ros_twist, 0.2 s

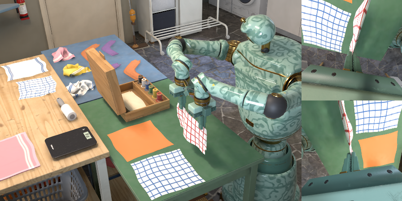R 515 -68 1013, 2 1 -100, 100 1 2, 2. L 521 108 1010, -2 0 -100, -100 -1 2, 2. Base. Camera 1272 1220 1966, -36 -77 -52, -89 45 -5

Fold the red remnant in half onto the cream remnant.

right_twist: {linear: {x: 0.000, y: 0.000, z: 0.000}, angular: {x: 0.00, y: 0.00, z: 0.00}}
right_gripper: {position: 0.003}
left_twist: {linear: {x: 0.000, y: 0.000, z: 0.000}, angular: {x: 0.00, y: 0.00, z: 0.00}}
left_gripper: {position: 0.003}
cmd_vel: {linear: {x: 0.005, y: -0.201}, angular: {z: 0.00}}
